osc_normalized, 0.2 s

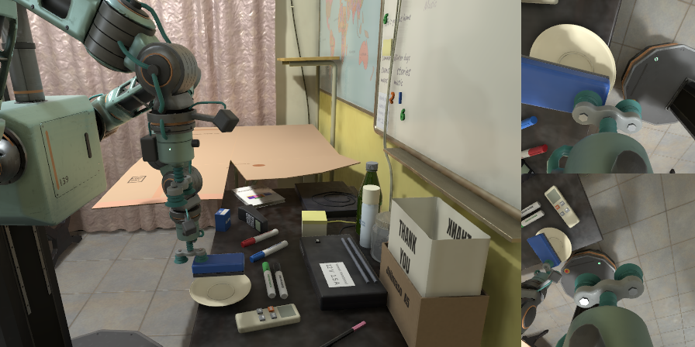R 499 -318 340, 0 0 -100, 0 -100 0, 40. L 434 -96 95, 2 0 -100, -99 -10 -2, 0. Camera 672 -828 541, -9 95 -30, 100 8 -3

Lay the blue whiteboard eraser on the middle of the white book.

[0.000, 0.000, 0.000, 0.000, 0.000, 0.000, -1.00, -0.001, 0.001, 0.017, 0.000, 0.000, 0.000, 1.00]
